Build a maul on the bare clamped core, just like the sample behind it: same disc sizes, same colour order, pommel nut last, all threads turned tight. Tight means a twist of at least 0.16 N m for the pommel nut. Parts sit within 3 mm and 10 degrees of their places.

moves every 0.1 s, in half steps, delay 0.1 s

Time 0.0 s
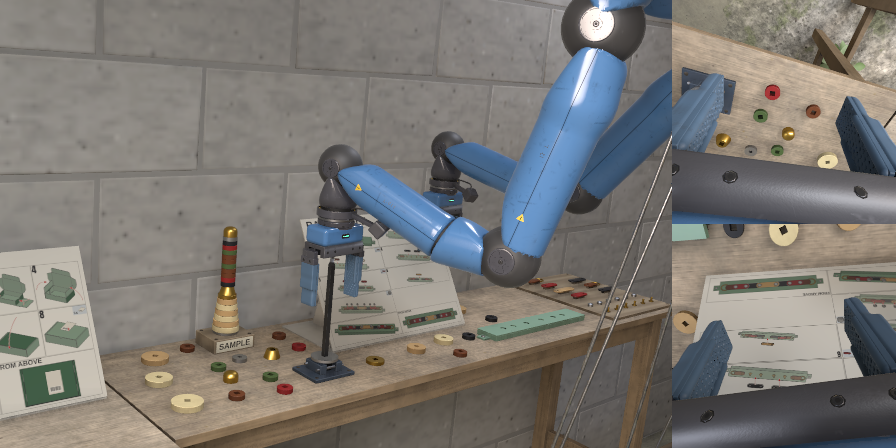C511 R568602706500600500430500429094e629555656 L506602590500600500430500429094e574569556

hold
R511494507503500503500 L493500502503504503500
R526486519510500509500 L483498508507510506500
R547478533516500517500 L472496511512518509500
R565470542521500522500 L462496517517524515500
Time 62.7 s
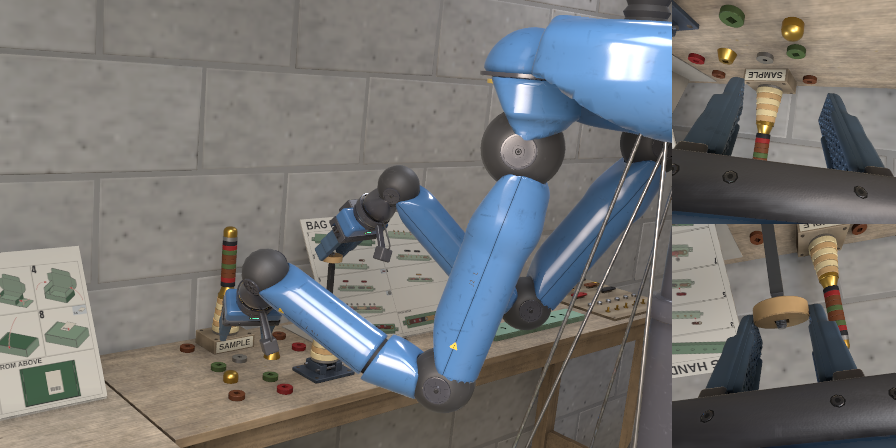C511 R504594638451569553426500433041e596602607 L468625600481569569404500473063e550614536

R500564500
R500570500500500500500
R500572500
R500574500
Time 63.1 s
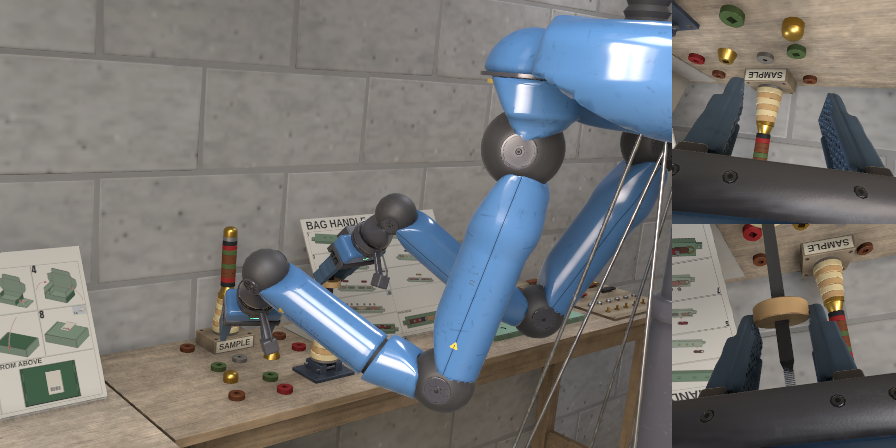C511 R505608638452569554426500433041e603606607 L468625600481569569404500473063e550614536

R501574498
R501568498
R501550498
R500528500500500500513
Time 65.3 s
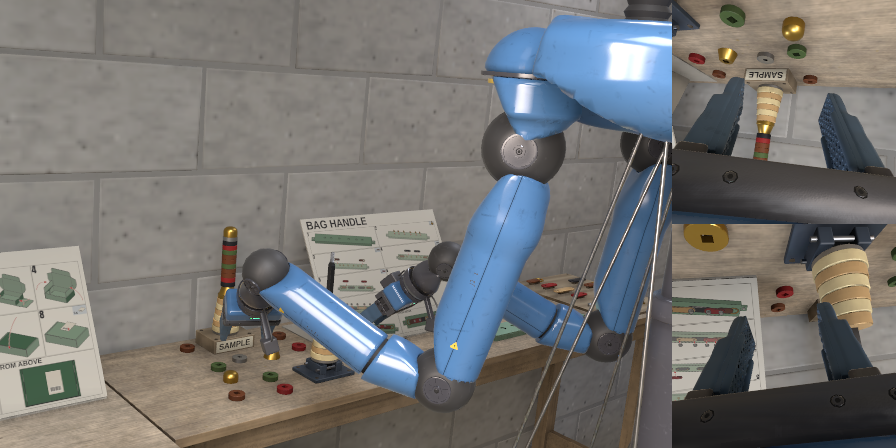C511 R527630644440569539445500416054e637615608 L468624600481569569404500473063e550614536

R536552551500480500500
R518548534502488501500
R502538517
R497524505
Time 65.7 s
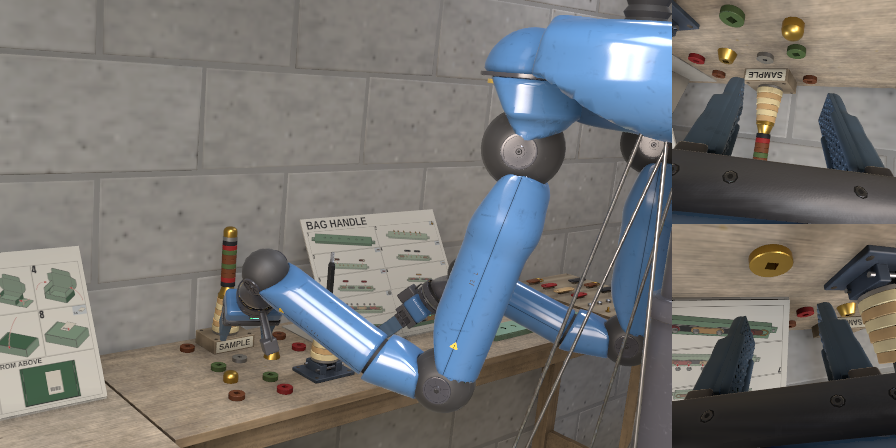C511 R535640654434569530458499409054e645616606 L468624600481569569404500473063e550614536

R498508501501500498500
hold
hold
R496516501
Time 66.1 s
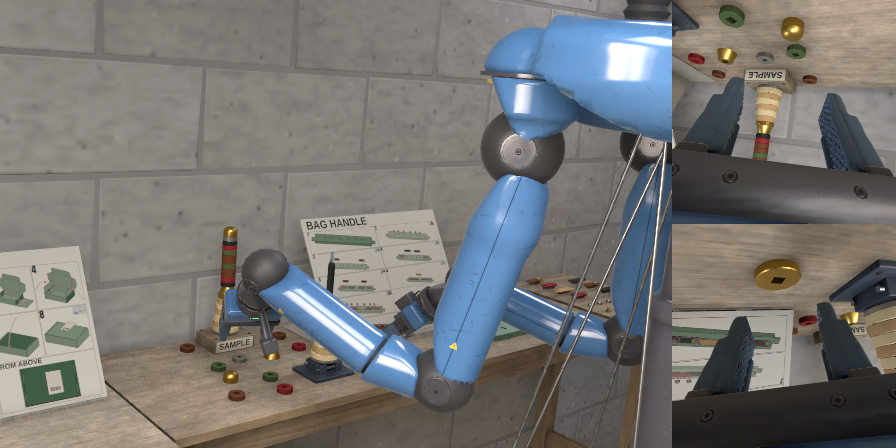C511 R534643655435569530458500409054e645616607 L468625600481569569404500473063e550614536

R491534504
R488536505
R490528506
R493520502
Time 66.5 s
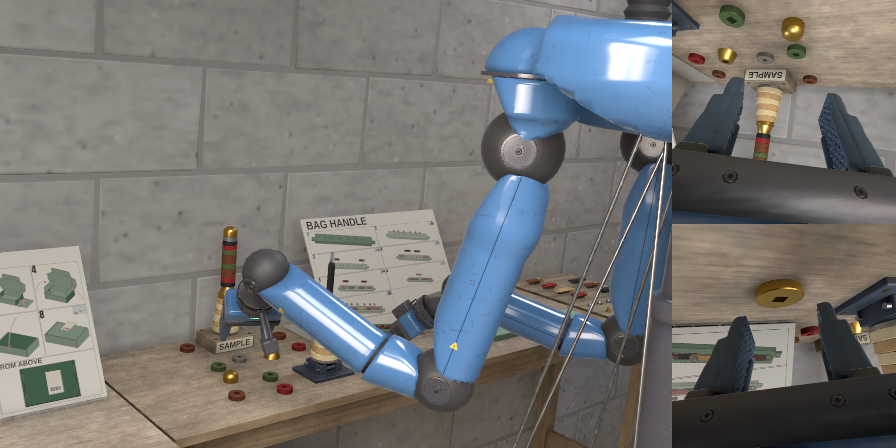C511 R532648656435569530458500409054e644616607 L468625600481569569404500473063e550614536

R498512501
hold
R500500500
R500500500500500500481
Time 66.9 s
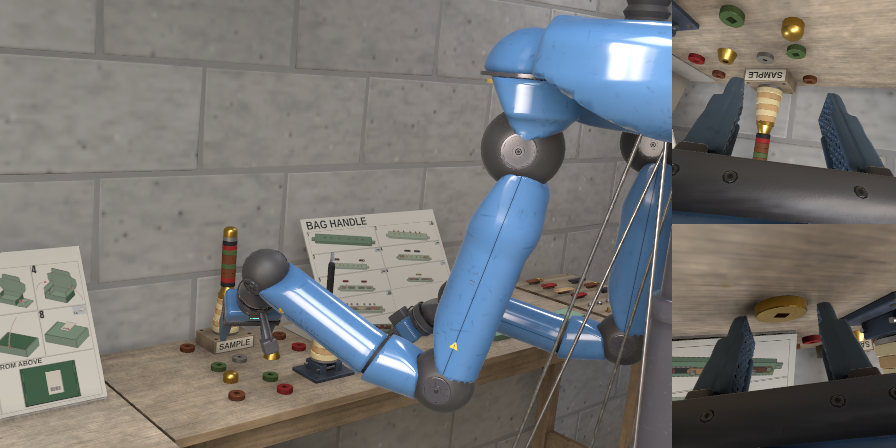C511 R532652656435569530458500409054e643616607 L468625600481569569404500473063e550614536

hold
R500500500
hold
hold
hold
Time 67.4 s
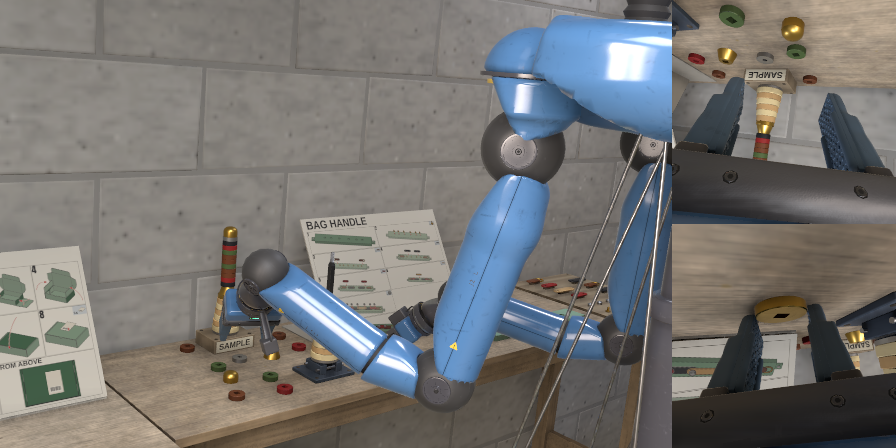C511 R531652656435569530458500409039e643616607 L468625600481569569404500473063e550614536

R500500500500500500495
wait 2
R499474498
R496444493
R488418484
R481402478500498500500
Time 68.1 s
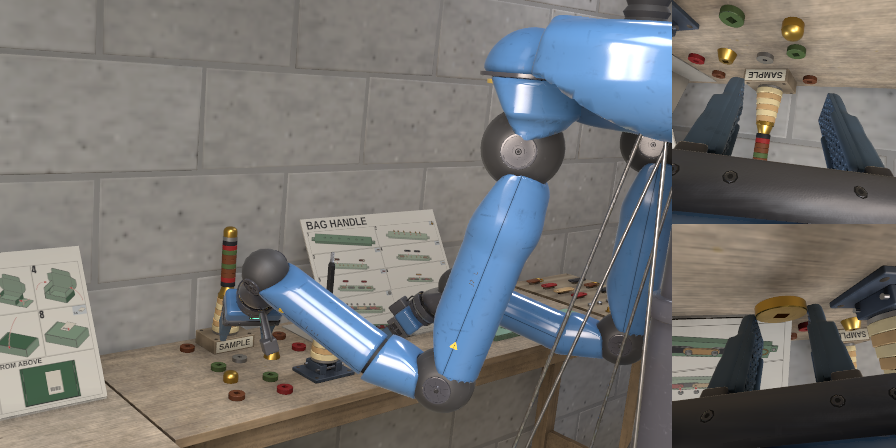C511 R531644655435570530458500409039e643616608 L468625600481569569404500473063e550614536

R478394473
R477394471500496500500
R474394472
R472396474499498502500
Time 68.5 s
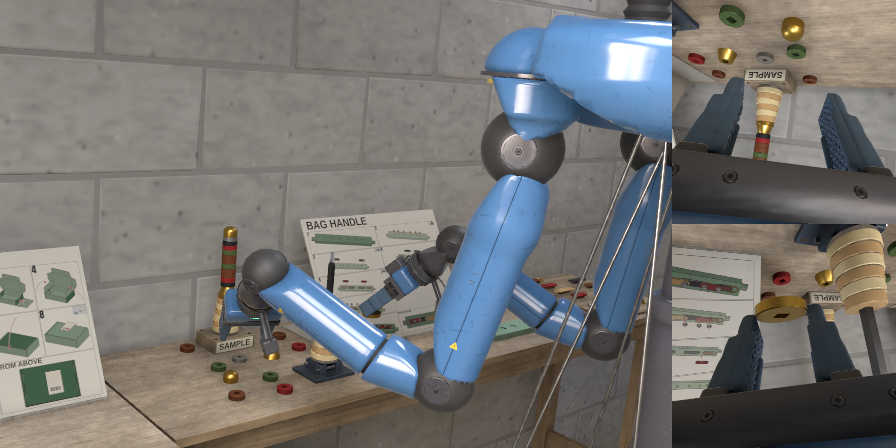C511 R526621649434569529460500408039e635615610 L468625600481569569404500473063e550614536

R472396472500498500500
R470396471500496500500
R460400471
R452410471500496500500
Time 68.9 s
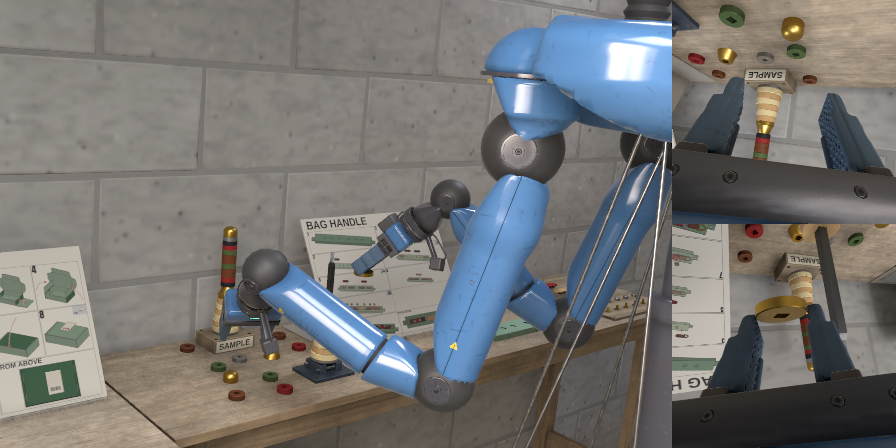C511 R520598643433569527462500408039e619612613 L468625600481569569404500473063e550614536

R443432473
R440458478500498500500
R452486485
R469504494499498502500
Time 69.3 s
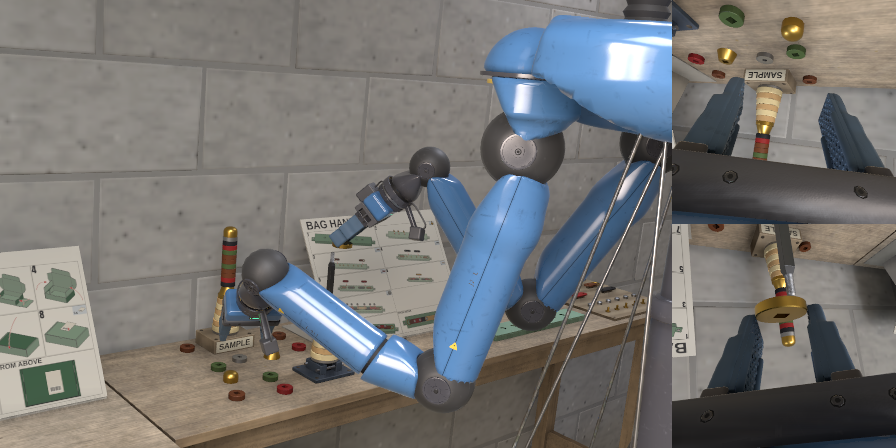C511 R507585637433570526464500407039e600605614 L468625600481569569404500473063e550614536

R486506498
hold
hold
R500498500
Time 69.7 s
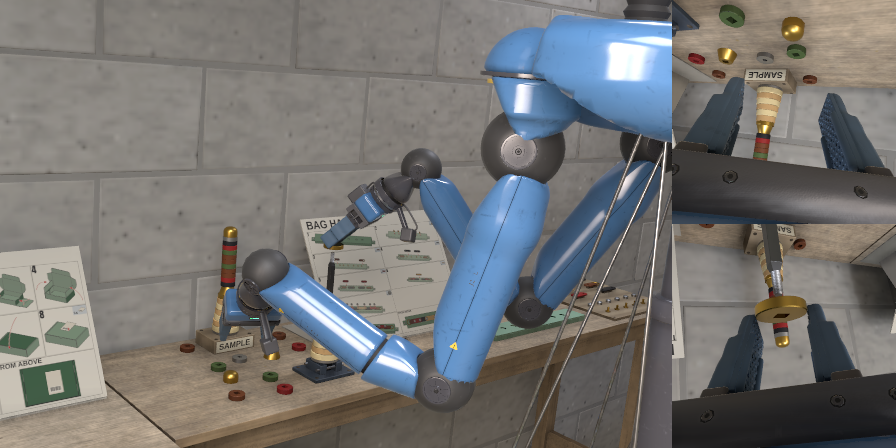C511 R504587637433569526464500407039e599604614 L468625600481569569404500473063e550614536

R500500500
R498506499
R498512501
R500518500
R502522501
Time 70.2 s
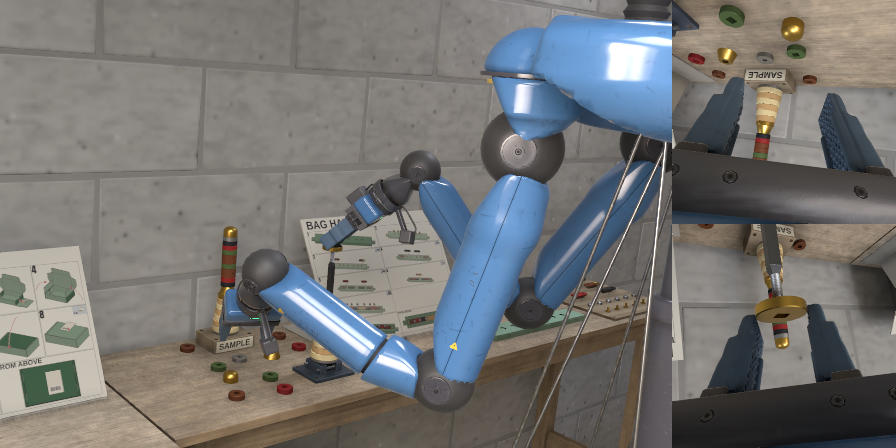C511 R504588637432569526464500407039e599604614 L468625600481569569404500473063e550614536

R500528500
R500534500
R501548498
R501562498
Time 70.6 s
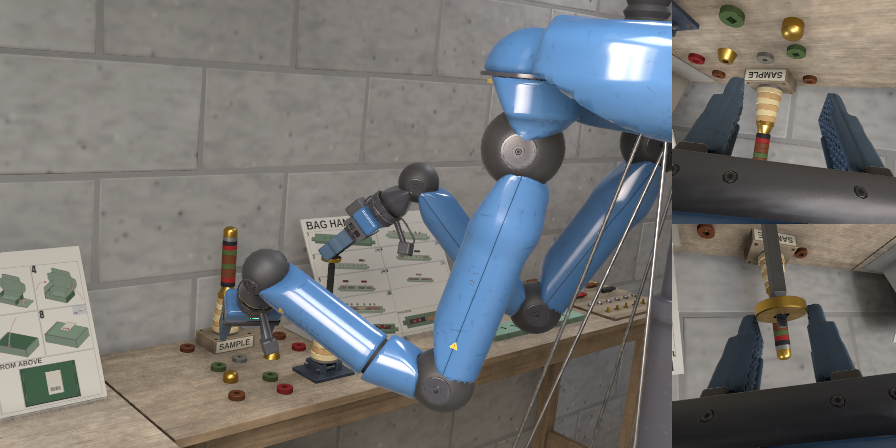C511 R504594637433569526464500407039e603606613 L468625600481569569404500473063e550614536

R500582500
R500588500
R500590500
R500586500
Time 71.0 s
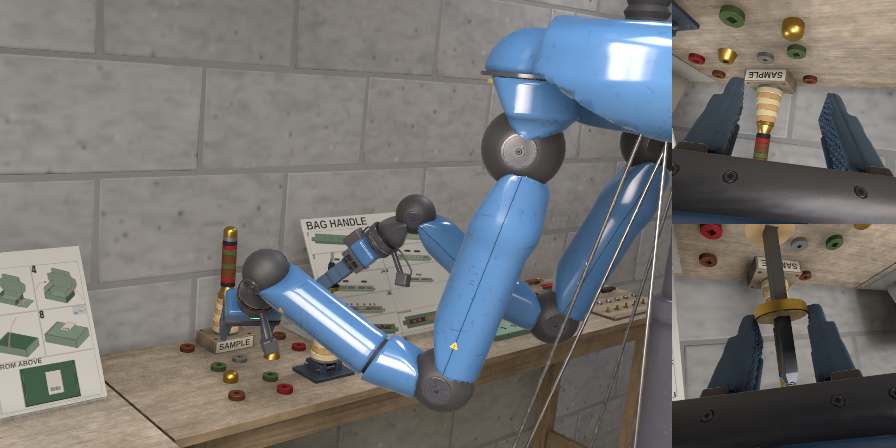C511 R504611637433569526464500407039e612610612 L468625600481569569404500473063e550614536

R500560500
R501532498500500500513
R501512498
hold
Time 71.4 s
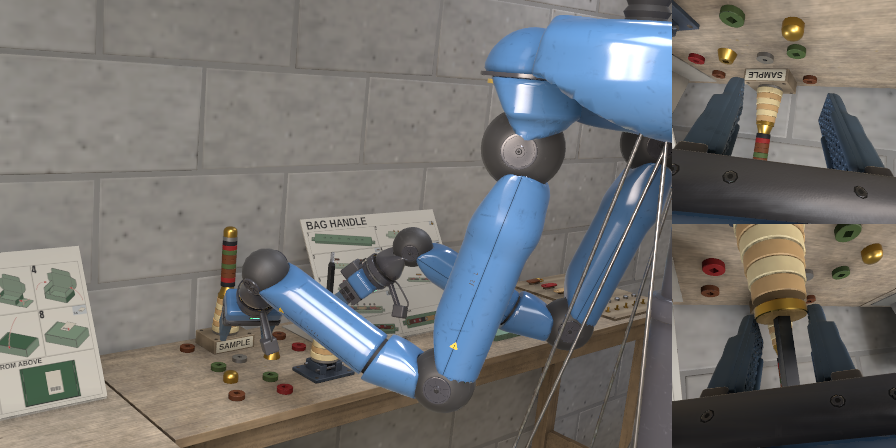C511 R504624637432569526464500407039e618612611 L468625600481569569404500473063e550614536

hold
hold
hold
hold
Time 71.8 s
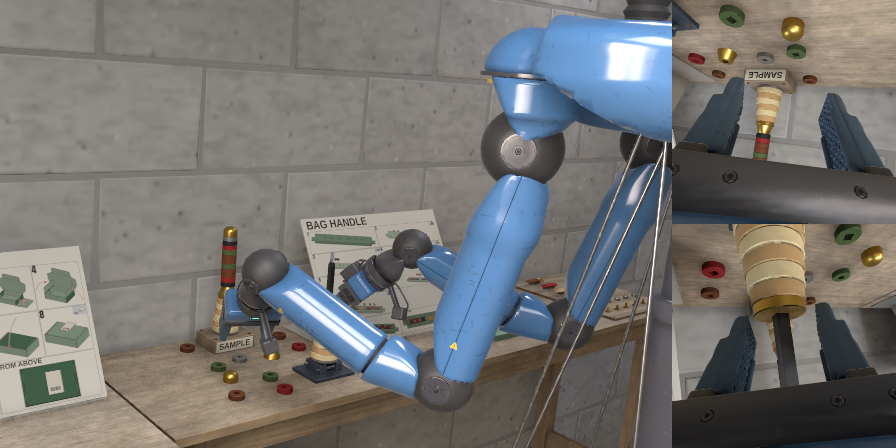C511 R504625637432569526464500407052e618612611 L468625600481569569404500473063e550614536

hold
R523490500 L505508522496498499460
R548482500 L508516548492496498460
R572484519501498498500 L514524572488494497460
R584488541499496498500 L516530587486492496500
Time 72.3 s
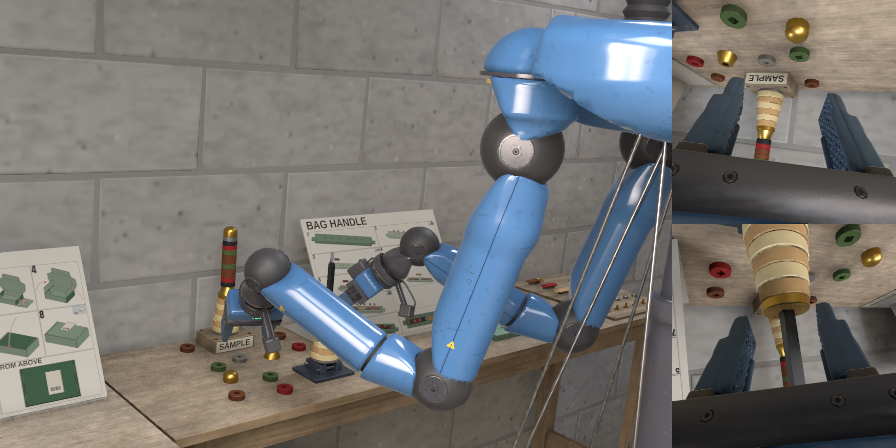C511 R509623637433569526464500407052e622613611 L469627605480572567404500472063e550613538

R586496560499496498500 L519532594485490496461
R582502567499496498500 L519532594485490496500
R579504570 L519530594485490494500
R576502572501498498500 L521526594485490494500
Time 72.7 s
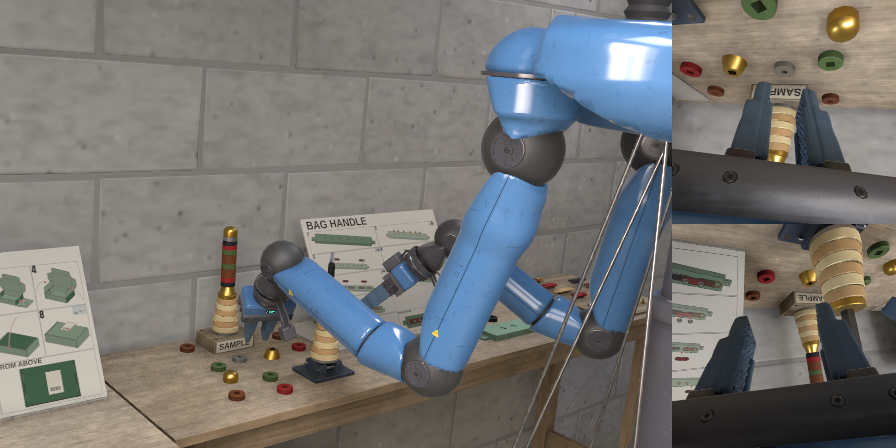C511 R527621649433571523467499406052e634615611 L473634625479579557406499466023e546612547

R574504571501496496500 L521520594485490494500
R574506573499496496500 L520518590485492494500
R573506575 L512524565491494496500
R573506575501498498500 L505530536
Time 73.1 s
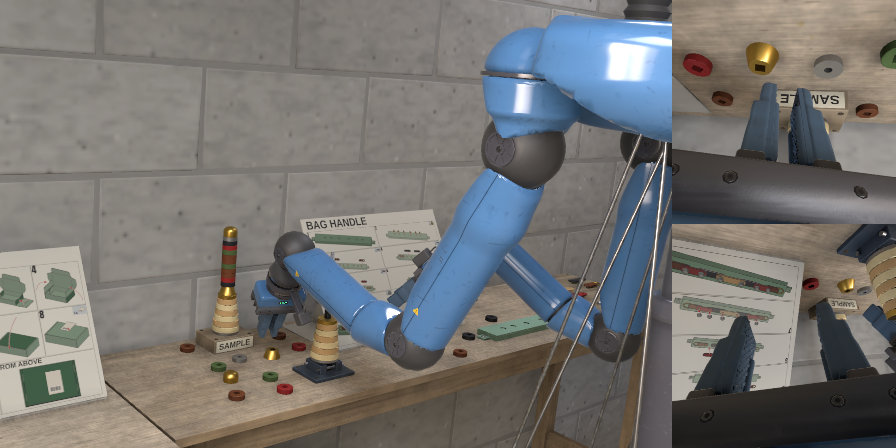C511 R544622665434572521470500405052e640616610 L477639646479586546409500459015e541606561

R574506573501496498500 L501520513498500499500
R574504573501496498500 L499504502
R573506575499498496500
R571506575499498496500
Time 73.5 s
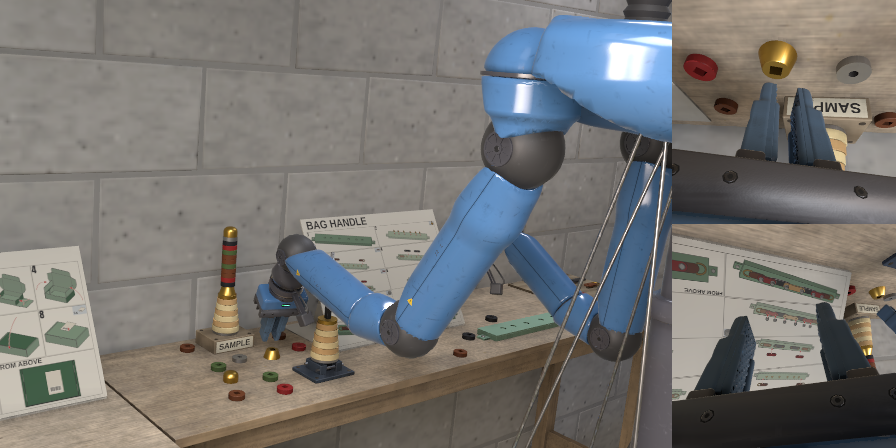C511 R560624681434572519473500404052e640615612 L477643651479588543409499458015e539604565

R563506566
R554504554501498498500
R539502539
R528502528
